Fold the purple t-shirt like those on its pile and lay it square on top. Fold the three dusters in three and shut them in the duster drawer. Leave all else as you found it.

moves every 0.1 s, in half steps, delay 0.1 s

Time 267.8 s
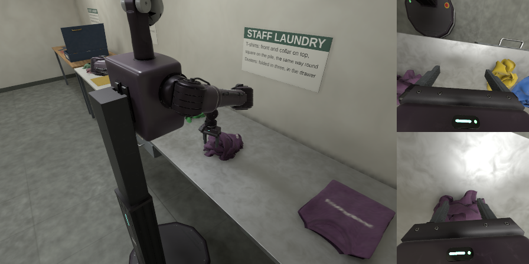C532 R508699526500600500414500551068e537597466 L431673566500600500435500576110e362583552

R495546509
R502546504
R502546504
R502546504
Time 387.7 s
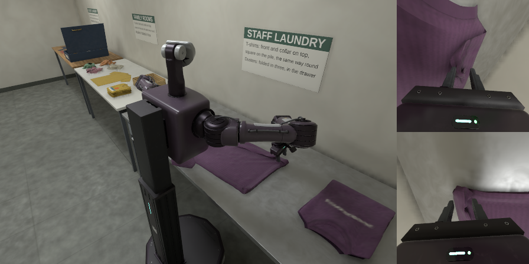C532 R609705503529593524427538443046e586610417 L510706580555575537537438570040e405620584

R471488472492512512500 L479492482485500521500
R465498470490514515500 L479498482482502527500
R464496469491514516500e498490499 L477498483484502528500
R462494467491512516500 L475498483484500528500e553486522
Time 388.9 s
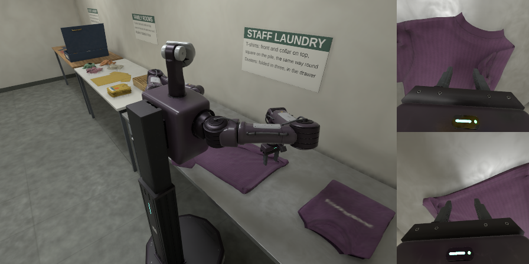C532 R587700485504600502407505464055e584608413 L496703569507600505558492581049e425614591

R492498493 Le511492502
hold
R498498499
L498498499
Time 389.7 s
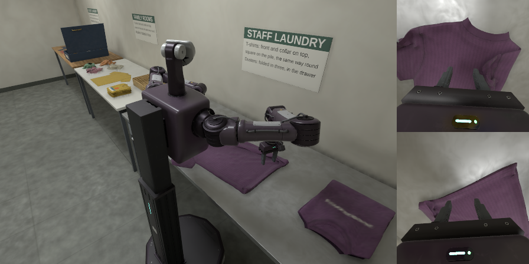C532 R584697483500600500406500467055e584605413 L494700568500600500558500582049e429610591

R498450499e502454504 L498450499e504454501
R498442499e500450503 L498442499e503450500
R498444499e500452503 L498444499e504452501
R498454499e502456504 L498454499e504456501
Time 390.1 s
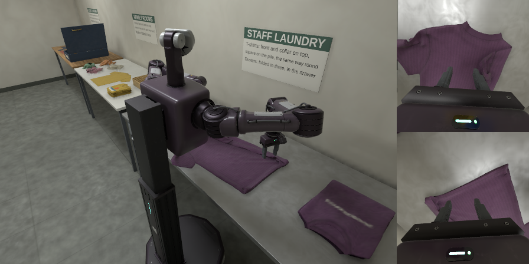C532 R584686483500600500406500467055e584595413 L494688568500600500558499582049e428600591

R498456499e502456504 L498456499e504456501
R498456499e500456506 L498456499e506456500
R498462499e502462504 L498462499e507464501
R497460497e502462504 L498460499e504464501
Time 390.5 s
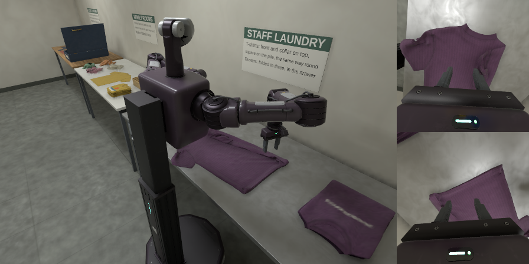C532 R584676483500600500406500467055e584585413 L494679568500600500558500582049e428590591

R498454499e502456504 L498456499e504456501
R498454499e500456506 L498454499e504454501
R498460499e500460506 L497460497e507460501
R498460499e502462504 L497462497e504462501
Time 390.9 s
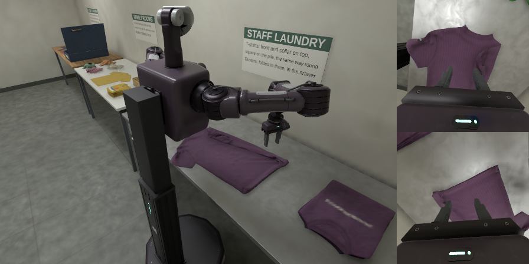C532 R584667483500600500406500467055e584576413 L494670568500600500558500582049e428581591

R498458499e502458504 L498458499e504460501
R498460499e500458506 L498460499e507458501
R497470497e502466507 L498470499e507464501
R497482497e502476507 L498482499e507478501
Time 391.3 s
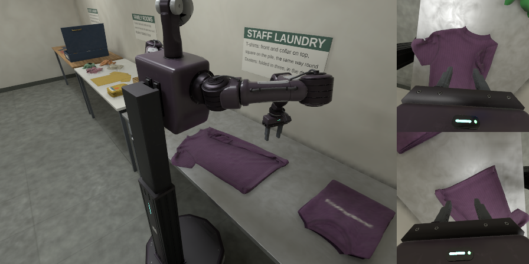C532 R584659483500600500406500467055e584567413 L494662567500600500558500582049e428572591

hold
hold
hold
hold
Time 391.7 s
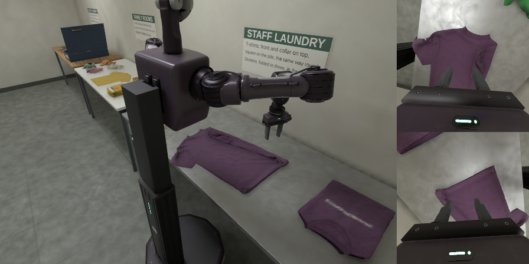C532 R584658483500600500406500467055e584564413 L494660568500600500558500582049e429569592

hold
R481516486506514500489 L483512477500490497500
R464536474510528498500 L468530457500478494500
R455544466511532496500 L462536449500474494500
R455542466513532498500 L464534450498476493500
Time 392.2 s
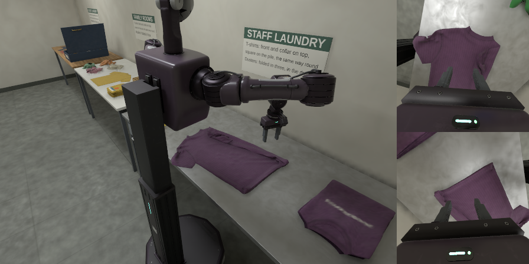C532 R580662480501600503403502477055e583567409 L491664563502600500551499586049e426571591

R456544468513532498500 L464536450498476493500
R459544470513532498500 L464536453498474493500
R459544470511532499500 L465536454498476493500
R459542468511532499500 L464536453500476494500
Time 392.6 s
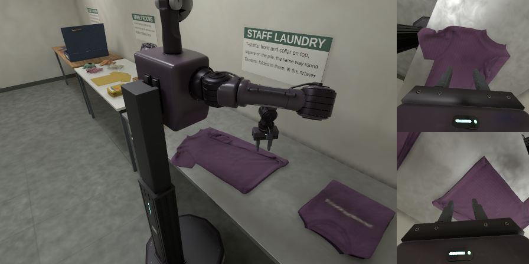C532 R570673473506599513400505505044e579574397 L482673552507600500531498595049e419577589

R459542468511532496500 L465536452500474494500
R458544469513532498500 L464536450498474493500e484516491
R458544469513532498500 L464536450498476493500
R458542469513532498500e473522467 L465534452498476493500
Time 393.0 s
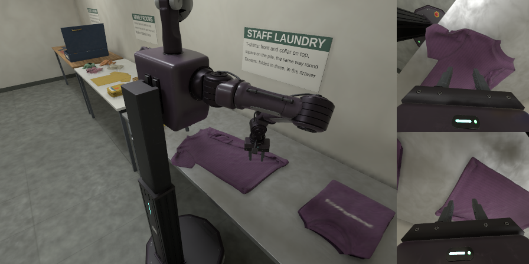C532 R562682467511598518404505527044e575577391 L475680543511599501515498599049e416580588

R458542469513532498500e475522468 L464536453498476493500e462526480
R458542469513532498500e478520473 L465536454498476493500e457526476
R458542469513532498500e482524482 L464536453498476493500e458524475
R459542468513532498500e487530491 L465536452498476493500e464524477
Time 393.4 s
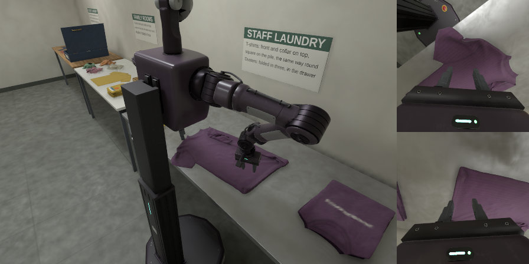C532 R553691461518596523414504550044e570582384 L468688532515599502496498600049e410586585

R461544469513532498500e493540502 L465536454499474492500e474532478
R465540470511530496500e495548509 L467532458499476492500e487538481
R479524482507518498500e495534506 L478520476501486496500e495528488
R492506493 L494506492
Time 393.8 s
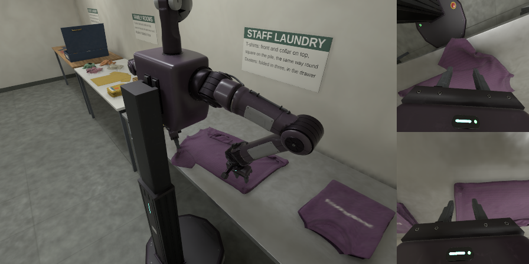C532 R544701454525593526428500570044e568590384 L460696523519598505477500597049e404593580

hold
hold
R500500500501500498500
hold
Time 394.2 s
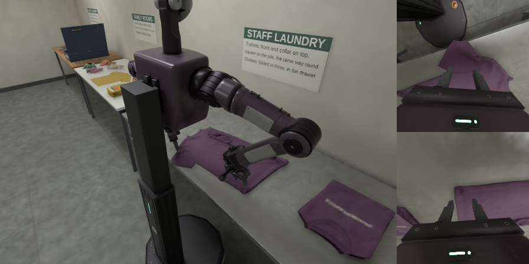C532 R544702453526593526430500572044e567591384 L459697522520598506475500597049e404595580

R497504500500500500495 L498506496500494497493
R499512507499500502500 L499518492501482496500e508532491
R502518513497500503500 L500528487502474494500e515552486
R504522514497500503500 L500530487502472494500e517556483
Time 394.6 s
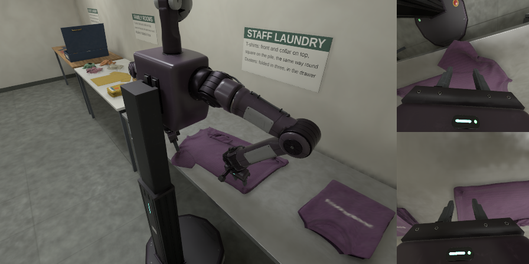C532 R544703454526593526430500572044e568593385 L459699521521598507469500595048e405598579

R504522511496500502500 L499528489504472493500e512556476
R502520513497500503500 L498528487504472493500e511554472
R502520513497500503500 L498528487504472493500
R502520513497500503500 L499528489504470493500
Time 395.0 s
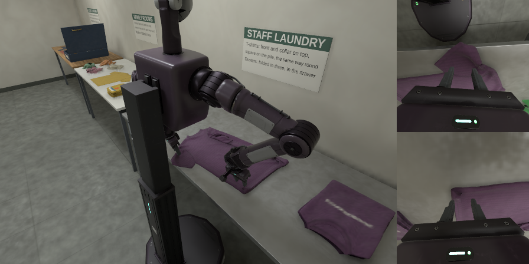C532 R545708457524594524430500572039e569596389 L459706519523596514450500586042e408610574

R501524508497500503500 L498532490503478497500
R499528504 L498536496501490498500
R498532499 L500538500
R498532499 L498538499
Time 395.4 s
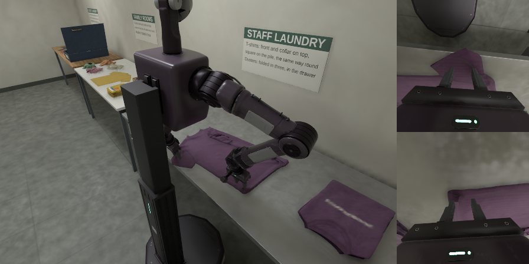C532 R545714459522595522430500572039e570600393 L459713517524595519437500577042e410618569

R498524499 L497530497
R497510500
R498502499 L498502499
hold
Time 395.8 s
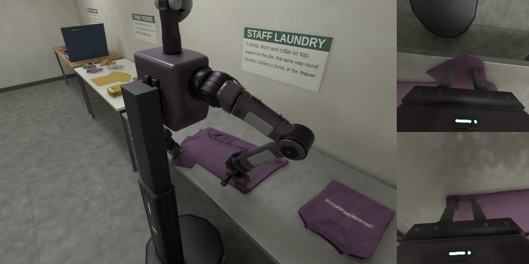C532 R545719459522595522430500572039e570603395 L459719517524595519437501577042e411620568

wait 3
R498500499
R498502499 L498502499
R497504500
R497504500
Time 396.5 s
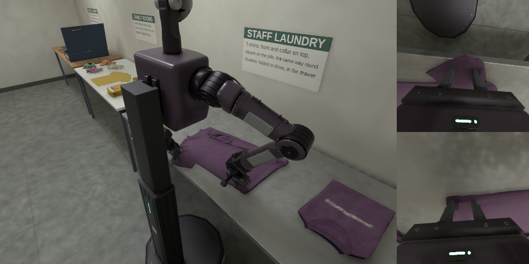C532 R546720459522595522430500572039e570603395 L459719517524595519437500577042e411620568

R498504499 L498500499
R498504499
L498502499
R498502499500500500497 L498502499500500500497
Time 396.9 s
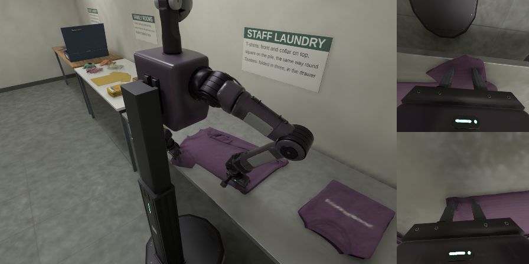C532 R545721459522595522430500572039e570604396 L459720517524595519437501577042e411620568

R498504499
R498506499
R498506499
R498504499500500500497 L500500500500500500497
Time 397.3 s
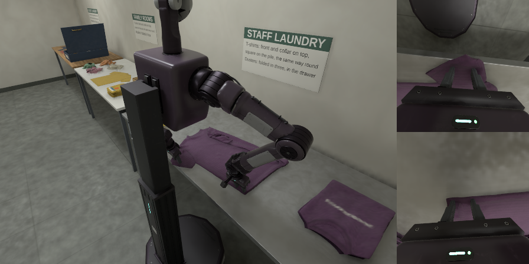C532 R545721459523595522430500572036e570604396 L459720517524595519437501577039e411620568

hold
R498504499500498500497 L500500500500500500497
L498502499
R498502499502500501497 L498502499500500500497
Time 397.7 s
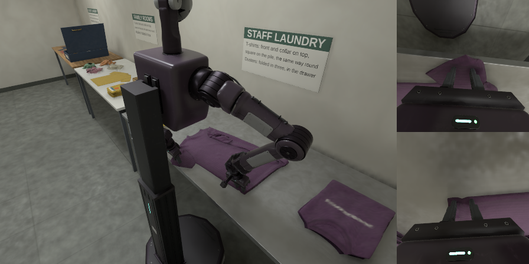C532 R545721459523595522430501571030e570605396 L459720517524595519437501577033e411620568

R498504499
R498504499502500501497 L498500499501500498497
hold
R498504499500500500497 L498500499500500500497
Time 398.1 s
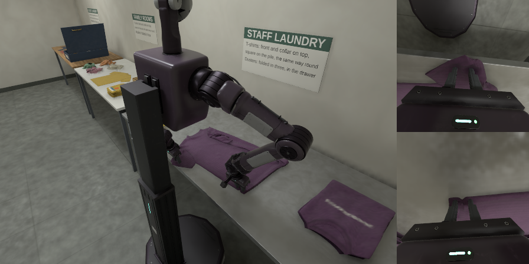C532 R545721459523595522430500571025e570604396 L459720517524595519437501577027e411620568

L498502499
R498504499499500502497 L500502500500500500497
hold
R498504499502500501497 L498500499500500500497
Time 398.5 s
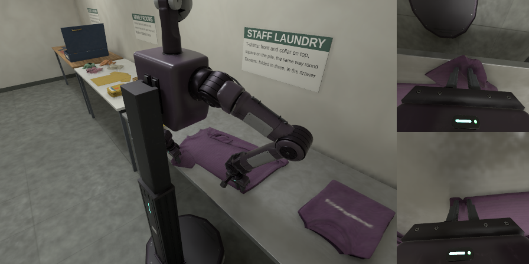C532 R545721459523595521430501572019e570605396 L459721517524595519437501577021e411620567

R498502499 L498502499
R498502499500500500497 L498502499500500500497
R498504499 L498502499
R498504499502500501497 L497502500500500500497
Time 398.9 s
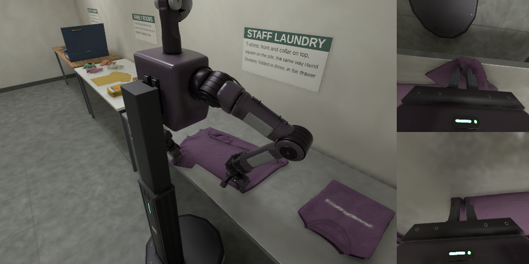C532 R545721459523595521430501572014e570605396 L459721517524595519437500577015e411620567

hold
R498504499500500500497 L498502499500500500497
hold
hold
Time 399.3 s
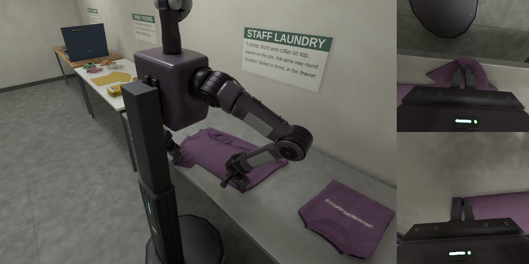C532 R545721459523595522430501572006e570605396 L459721517524595519437500577009e411620567

L498504499
hold
hold
R498504499500498500506 L498502499
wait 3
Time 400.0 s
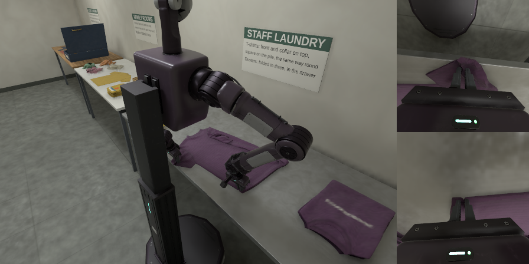C532 R545721459523595522430501571012e570605396 L459721517524595519437500577009e411620567

R500504497502500501497
hold
hold
hold
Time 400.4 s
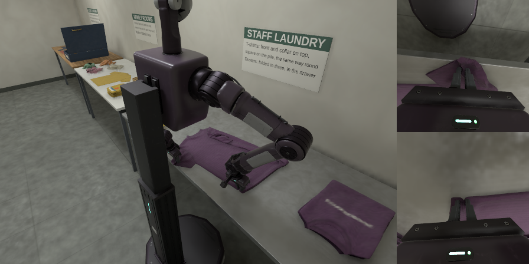C532 R545721459523595522430500571012e570605396 L459721517524595519437500577009e411620567

R500504497499500502497
hold
R500504500500500500505
hold
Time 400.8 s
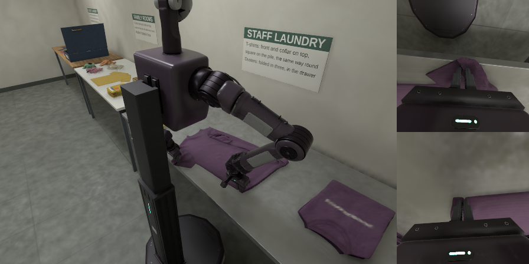C532 R545721459522595522430500571004e570604396 L459721517524595519437500577009e411620567

R498502499
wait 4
R501504498
hold
R500502497
L498504499
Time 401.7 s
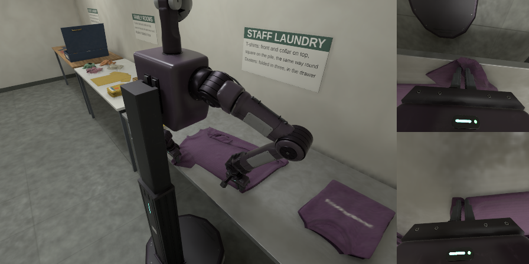C532 R545721459522595522430500571007e570605396 L459721517524595519437500577009e411620567

hold
L498502499
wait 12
R501504498
hold
R500502497
hold
hold
hold
hold
R501502498500500500497 L498504499500500500497
hold
R501504498 L498502499
hold
hold
R498502499
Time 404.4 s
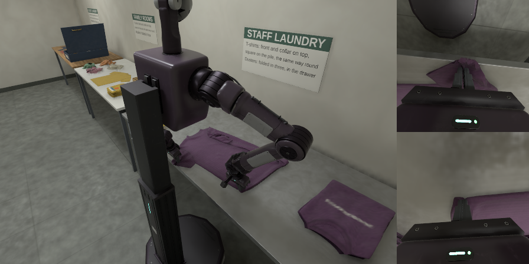C532 R545721459523595522430500571000e570604396 L459721517524595519437500577004e411621567

L497502500500500500497
hold
L497504500
L497504500500500500507
hold
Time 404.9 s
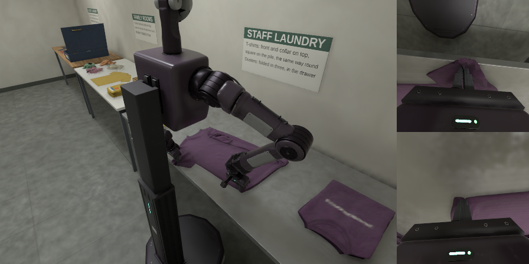C532 R545721459523595522430500571000e570604396 L459721517524595519437501577003e411620567

R498504499
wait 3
R498502499
hold
hold
R500504500
hold
hold
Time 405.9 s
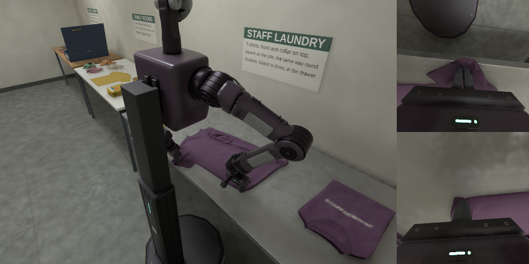C532 R545721459523595522430500571000e570605396 L459721517524595519437501577003e411620567

hold
hold
R498502499
hold
hold
R498504499 L497502500
hold
L498504499
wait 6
L497502500
hold
R498502499
hold
R500504500 L497504500
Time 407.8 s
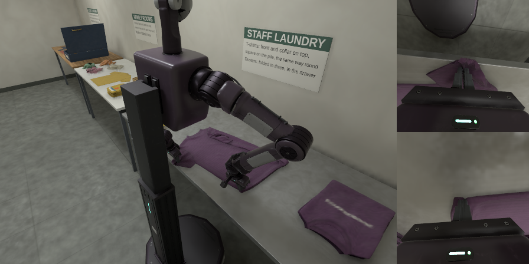C532 R545721459523595522430500571000e570605396 L459721517524595519437501577003e411620567

hold
hold
hold
L498502499
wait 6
L497504500
hold
L497502500
hold
hold
R498484499
R500470500499500502540
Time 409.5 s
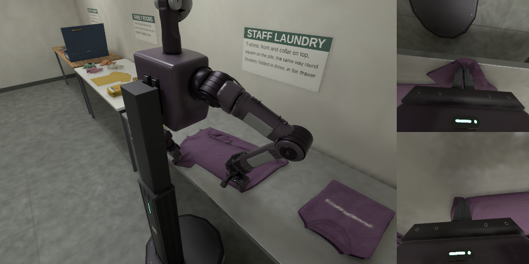C532 R545721459523595522430500571000e570605396 L459721517524595519437501577003e411620567

R499478507492498509540
R497492510484496515540
R498498514480496517540
R500498513479496519536
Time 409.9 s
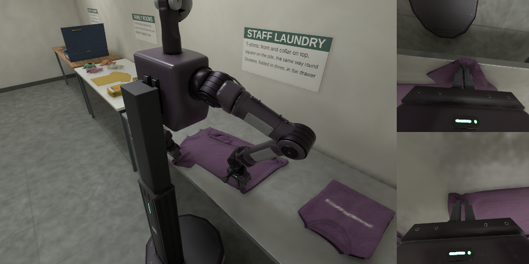C532 R545717460516597517429500570016e571602395 L459721517524595519437501577003e411620567

R498498511479494521500
R499500510479496519500
R499508507487498510500
R499518502
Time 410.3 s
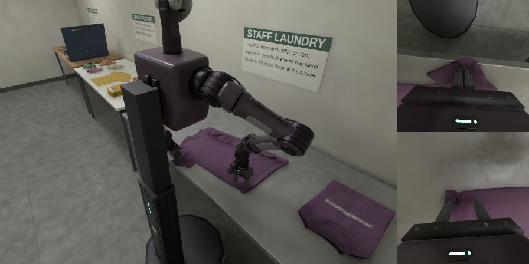C532 R545717463502600502426500568052e573606403 L459721517524595519437501577003e411620567

R498516496
L498502499
hold
hold
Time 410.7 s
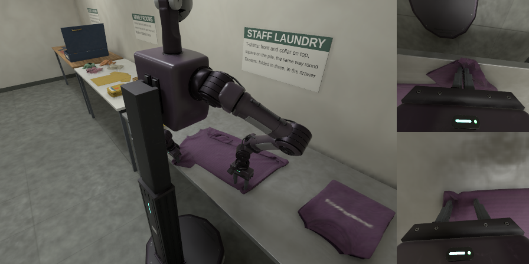C532 R545720463500600500426500567052e573607405 L459721517524595519437500577003e411620567

hold
hold
R497500500
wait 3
R500500500
R500502500
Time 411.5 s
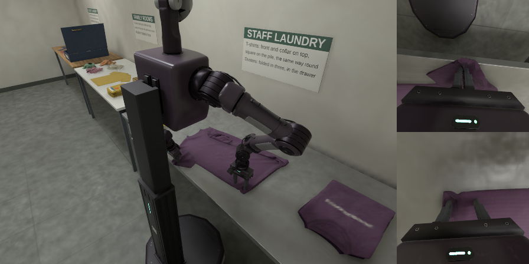C532 R545720463500600500426500567052e573608406 L459721517524595519437500577003e411620567

hold
R498502499
R498504499
R497504500
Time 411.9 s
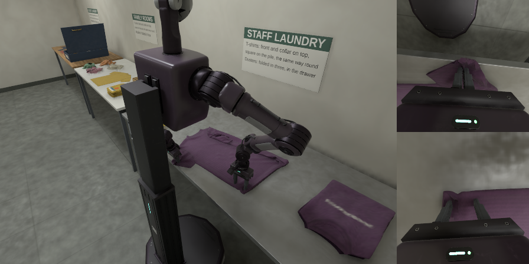C532 R546721463500600500426500567052e573608406 L459721517524595519437500577003e411620567

R497504500
hold
R498502499500500500497
hold
R498502499
hold
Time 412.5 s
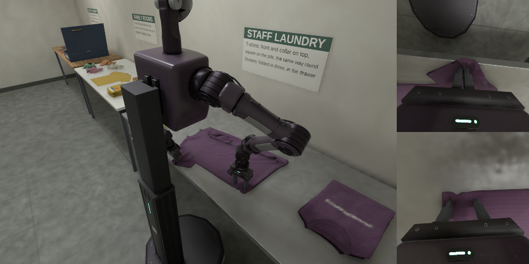C532 R545721463501600500426500567052e573608406 L459721517524595519437501577003e411620567

R498502499
R498502499502500501497
R498504499
R498504499500500500497
